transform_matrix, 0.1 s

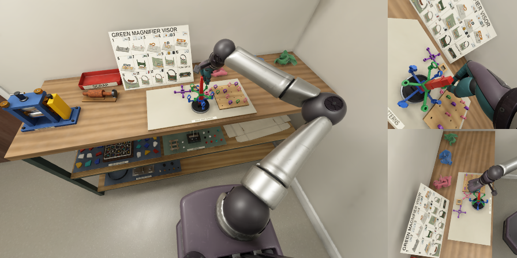R 635 -2 145, 6 -15 -99, 91 41 -1, 0, tips 14 38 125, 17 47 124, 6 45 63, -10 43 56, -22 42 51. Base. Camera 14 143 643, 57 -8 -82, -13 -99 0
matrix: -0.403 0.913 0.056 0.635 0.901 0.407 -0.148 -0.002 -0.158 -0.009 -0.987 0.145; gripper: 0.000; thumb: 0.014 0.038 0.125; index: 0.017 0.047 0.124; middle: 0.006 0.045 0.063; ring: -0.010 0.043 0.056; little: -0.022 0.042 0.051
base: 0.000 0.000 0.000

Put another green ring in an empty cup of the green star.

matrix: -0.404 0.913 0.056 0.635 0.901 0.407 -0.148 -0.002 -0.158 -0.009 -0.987 0.140; thumb: 0.016 0.049 0.122; index: 0.018 0.039 0.121; ring: -0.010 0.044 0.056; little: -0.021 0.042 0.051
